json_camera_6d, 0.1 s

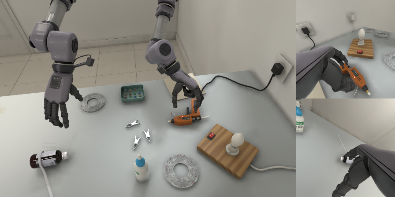R -261 43 661, 4 68 73, -25 71 -65, 96, tips 15 -12 123, 26 105 124, 5 106 125, -16 106 122, -40 102 103. L 143 27 732, -2 93 36, -99 -8 15, 60, tips 15 -9 125, 24 -85 126, 5 -84 126, -11 -40 66, -27 -37 60. Camera 1376, -5 -68 -73
{"right": {"position": [-0.261, 0.043, 0.661], "rotation": [0.967, 0.152, -0.202, -0.249, 0.714, -0.655], "gripper": 0.096, "thumb": [0.015, -0.012, 0.123], "index": [0.026, 0.105, 0.124], "middle": [0.005, 0.106, 0.125], "ring": [-0.016, 0.106, 0.122], "little": [-0.040, 0.102, 0.103]}, "left": {"position": [0.143, 0.027, 0.732], "rotation": [-0.167, 0.352, -0.921, -0.986, -0.080, 0.148], "gripper": 0.060, "thumb": [0.015, -0.009, 0.125], "index": [0.024, -0.085, 0.126], "middle": [0.005, -0.084, 0.126], "ring": [-0.011, -0.040, 0.066], "little": [-0.027, -0.037, 0.060]}}

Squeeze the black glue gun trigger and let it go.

{"right": {"position": [-0.261, 0.043, 0.661], "rotation": [0.967, 0.152, -0.202, -0.249, 0.713, -0.655], "gripper": 0.096, "thumb": [0.015, -0.012, 0.123], "index": [0.026, 0.105, 0.124], "middle": [0.005, 0.106, 0.125], "ring": [-0.016, 0.106, 0.122], "little": [-0.040, 0.102, 0.103]}, "left": {"position": [0.144, 0.026, 0.733], "rotation": [-0.167, 0.352, -0.921, -0.986, -0.080, 0.148], "gripper": 0.061, "thumb": [0.015, -0.009, 0.125], "index": [0.024, -0.085, 0.126], "middle": [0.005, -0.085, 0.125], "ring": [-0.011, -0.040, 0.066], "little": [-0.027, -0.037, 0.060]}}
